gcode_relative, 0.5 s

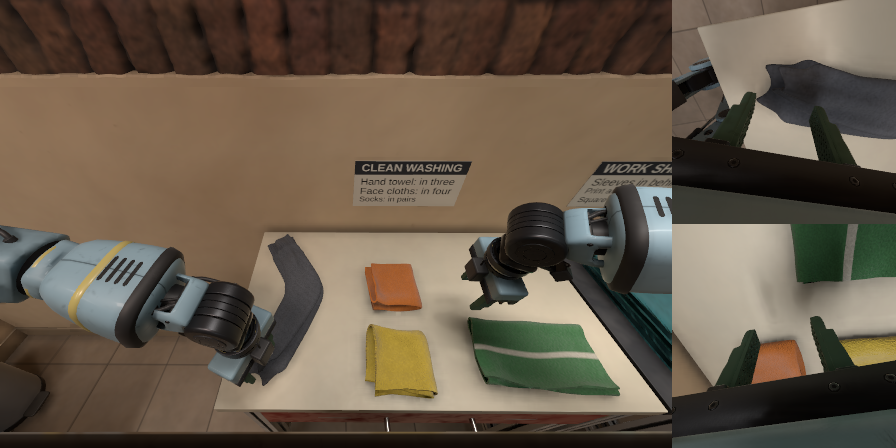R 428 -286 939, 17 0 -99, -99 2 -17, 55. L 316 149 872, 6 -2 -100, 92 -38 6, 58. Base. Head 0 44. Camera 138 -1 1411, 72 0 -69, 0 -100 0

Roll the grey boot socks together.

T1 G91 G1 X0.8 Y-0.8 Z-0.1 A0.0 B0.1 C0.4 S54.5
T2 G91 G1 X-0.6 Y0.1 Z-0.3 A0.0 B0.2 C-0.6 S57.8
